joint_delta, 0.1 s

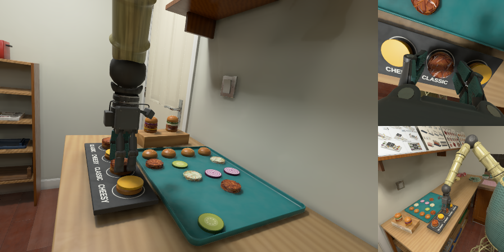R joints 137 11 34 125 -60 -36 78, 559 -28 63, 0 0 -100, -6 -100 0, 71. Torso joints 672. Base. Camera 415 -539 285, 54 81 -21, 84 -53 14

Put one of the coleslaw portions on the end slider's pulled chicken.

R508507505499511489490500 B500500500
